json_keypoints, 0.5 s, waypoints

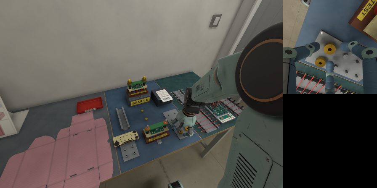R 308 -145 40, 0 0 -100, 100 2 0, 46, tips 0 -31 146, 27 16 146, -27 16 147. Base. Camera 61 181 611, 70 -26 -66, -34 -94 0
{"arm": {"points": [307.7, -144.8, 160.1, 275.3, -145.9, 39.9, 341.3, -144.5, 40.2], "thumb": [0.0, -30.9, 146.3], "index": [26.7, 15.9, 146.1], "middle": [-26.9, 15.6, 146.6]}, "base": [0.0, 0.0, 0.000]}

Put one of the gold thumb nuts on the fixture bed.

{"arm": {"points": [307.2, -143.9, 144.7, 281.6, -144.8, 24.6, 333.8, -143.7, 24.8], "thumb": [0.0, -23.5, 146.3], "index": [21.5, 12.5, 146.1], "middle": [-18.8, 11.4, 146.6]}, "base": [-0.4, 0.3, 0.000]}
